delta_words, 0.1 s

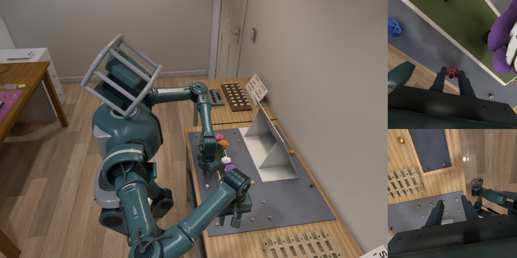R 133 780 450, 0 100 0, -99 0 -17, 42. L 80 954 790, 0 100 0, 56 0 -83, 29. Base. Camera 1000, 1 64 77, 100 -2 0

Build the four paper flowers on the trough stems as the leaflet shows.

L right 2 up 44 away 3 cw 1 close 2 B500500500
